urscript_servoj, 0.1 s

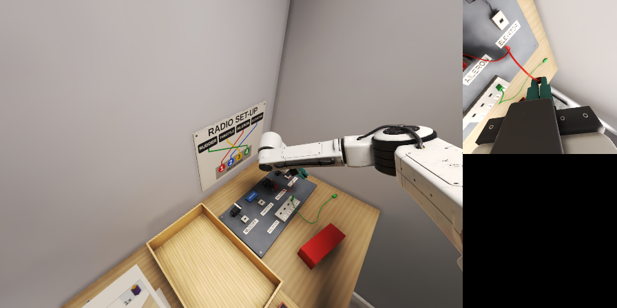R joints 75 79 -117 89 58 -105 47, 664 -446 140, -49 -53 -69, -22 -69 69, 7. Torso joints 520. Base. Head -45 38. Camera 504 134 654, 56 -55 -61, -70 -71 0
servoj([1.3017, 1.3713, -2.0435, 1.5507, 1.0071, -1.8349, 0.8194])
rq_move(236)
set_torso([0.520])
set_base([0.000, 0.000, 0.0000])
set_head([-0.7781, 0.6615])

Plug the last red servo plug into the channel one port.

servoj([1.3078, 1.3770, -2.0224, 1.6704, 0.9918, -1.8121, 1.1632])
rq_move(255)
set_torso([0.521])
set_base([0.000, 0.000, 0.0001])
set_head([-0.7756, 0.6625])
